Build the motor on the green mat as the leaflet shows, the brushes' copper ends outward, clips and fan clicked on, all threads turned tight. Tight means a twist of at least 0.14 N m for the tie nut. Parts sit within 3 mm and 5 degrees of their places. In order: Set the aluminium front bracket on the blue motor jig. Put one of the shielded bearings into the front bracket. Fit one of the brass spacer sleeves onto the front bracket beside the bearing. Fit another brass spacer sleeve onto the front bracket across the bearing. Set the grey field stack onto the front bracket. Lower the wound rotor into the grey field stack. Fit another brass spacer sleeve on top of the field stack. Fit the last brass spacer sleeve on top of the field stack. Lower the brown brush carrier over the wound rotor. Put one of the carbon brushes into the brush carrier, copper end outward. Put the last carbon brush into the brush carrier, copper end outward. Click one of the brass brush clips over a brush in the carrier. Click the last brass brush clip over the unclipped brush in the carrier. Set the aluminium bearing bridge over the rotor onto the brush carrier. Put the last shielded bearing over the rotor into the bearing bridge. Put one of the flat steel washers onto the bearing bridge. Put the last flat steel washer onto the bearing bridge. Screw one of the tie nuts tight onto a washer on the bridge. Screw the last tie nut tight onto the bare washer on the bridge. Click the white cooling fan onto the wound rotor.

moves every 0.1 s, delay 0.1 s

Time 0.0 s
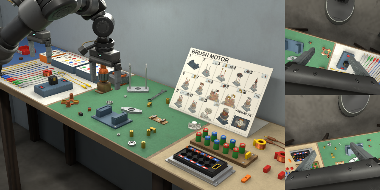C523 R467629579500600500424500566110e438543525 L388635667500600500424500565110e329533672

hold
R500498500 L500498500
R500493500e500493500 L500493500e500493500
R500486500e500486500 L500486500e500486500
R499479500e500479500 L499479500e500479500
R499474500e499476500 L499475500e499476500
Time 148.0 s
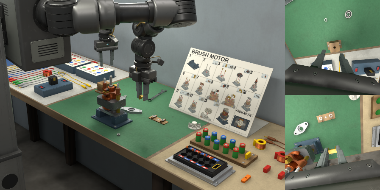C523 R499658620500600500571500430025e530560577 L456661723501600500408501460045e406558738

R460460518
R459463518
R457469519e478473538
R456479519500499501500e475478539
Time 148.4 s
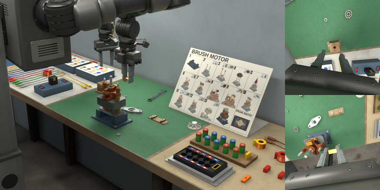C523 R483642627500600500571500430025e524548590 L456661723500600500408501460045e406558738

R458498519e476496540
R463516517
R473532512500500500500
R483539508
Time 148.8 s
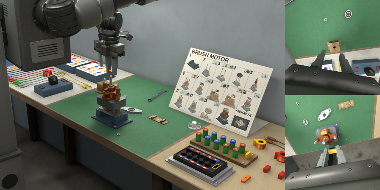C523 R467640634500600500572500430025e515546606 L455661723501600500408501460045e406559738

R491535503
R497525501
R500514499
R500507499
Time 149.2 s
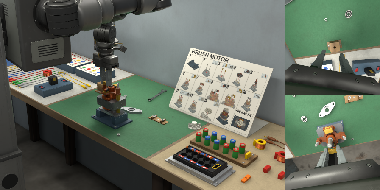C523 R462652636500600499572500430025e511558613 L456661723501600500408501460045e406559738

R500503500
hold
R500500500
hold
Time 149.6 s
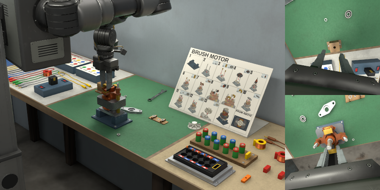C523 R462655636500600500572500430025e511560613 L456661723501600500408501460045e406559738

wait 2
R500500500
R500501500
R500503500
R500505500
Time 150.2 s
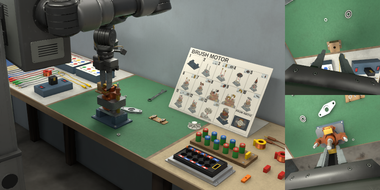C523 R462655636500600500572500430025e511560613 L456661723501600500408501460045e406559738

R500506499
R500506499
R500505499
R500505500
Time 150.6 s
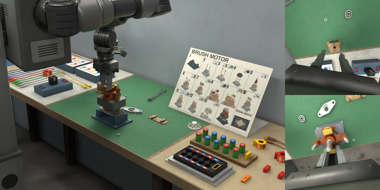C523 R462657636500600500572500430025e511562613 L456661723501600500408501460045e406559738

R500506500
R500507500
R500509500
R500511500
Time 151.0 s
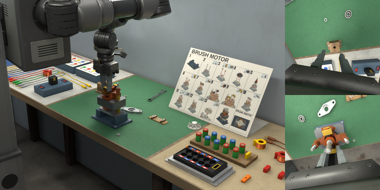C523 R462658636500600501572500430025e512563613 L456661723501600500408501460045e406559738

R500514500
R500516500
R500517500
R501501501499500500500
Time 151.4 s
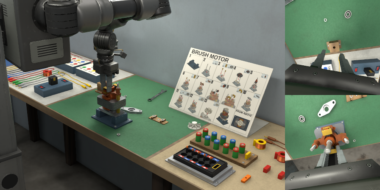C523 R462659636500600501572501431025e512563612 L455660723501600501408501460045e406559738

hold
R500501501
hold
hold
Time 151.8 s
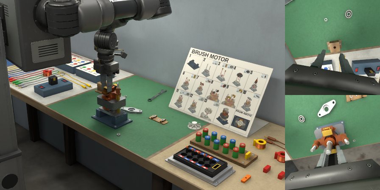C523 R463659636500600500572500431025e512563613 L456661723501600500408501460045e406559738

hold
R499503499499500501500
R499506499
R499509499
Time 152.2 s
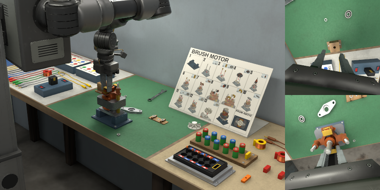C523 R463659636500600501572500431025e512563613 L456661723501600500408501460045e406558738

R499513499
R499515499
R499518499
hold
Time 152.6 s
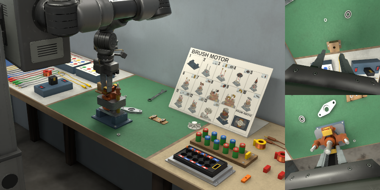C523 R462659636500600501572501430025e512564612 L455660723501600500408501460045e406559738

hold
hold
R499516499
R499512499
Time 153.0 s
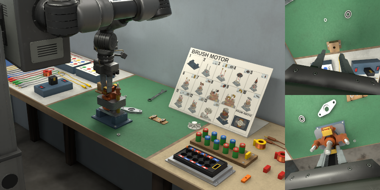C523 R462659636499600501572501431025e512564612 L455661723501600500408501460045e406559738

R499508499
R499504499
R499500499
R499499499 L500500500
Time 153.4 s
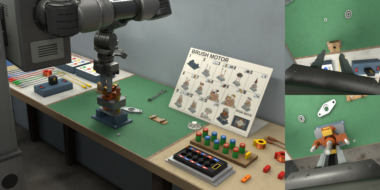C523 R462659636499600501572501430025e512564612 L456661723501600500408501460045e406559738

hold
hold
hold
hold
